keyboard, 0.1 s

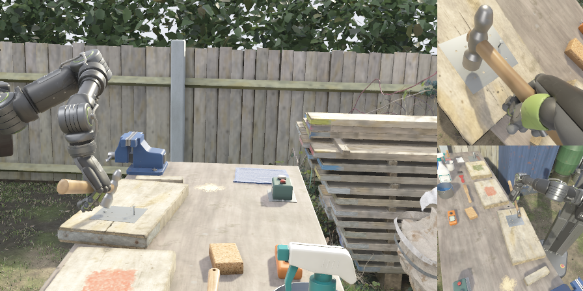R -310 438 1269, -46 89 -1, 89 46 4, 0, tips 17 61 106, 25 66 113, 5 41 110, -11 54 109, -28 55 99. Camera 537, 1 22 98, 100 -3 0

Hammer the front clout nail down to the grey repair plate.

> a2 r9 w2 little 0 1 0
